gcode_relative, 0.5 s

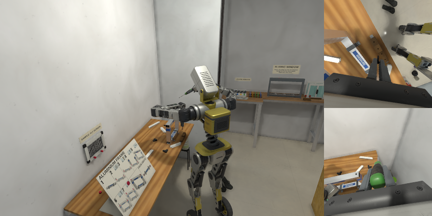R 552 -112 410, 67 47 -57, 64 -75 14, 28. L 368 75 147, 0 0 -100, -100 -3 0, 8. Base. Camera -1148 864 1061, 86 -33 -39, -38 -92 -6

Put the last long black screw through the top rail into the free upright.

T1 G91 G1 X0.0 Y0.0 Z0.0 A0.0 B0.0 C0.0 S0.0
T2 G91 G1 X-5.1 Y34.3 Z103.3 A0.1 B0.0 C2.9 S0.5
